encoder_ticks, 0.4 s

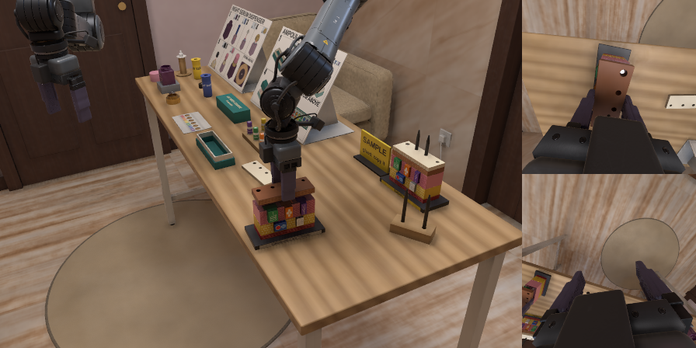R joints 12 -7 -42 100 8 -114 35, 390 43 1110, 0 0 -100, 0 -100 0, 94. L joints -34 45 14 101 -69 -41 34, 213 476 942, 0 0 -100, -63 -78 0, 49. Torso joints 678. Base. Camera 937 906 1481, -71 -48 -51, -53 84 -5
2190,1971,1568,3189,2143,748,2445,94,1663,2557,2213,3193,1265,1584,2435,49,678,0,0,2048

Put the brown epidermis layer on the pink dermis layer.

2190,1971,1568,3189,2143,748,2445,94,1672,2550,2196,3171,1292,1581,2407,38,678,0,0,2048
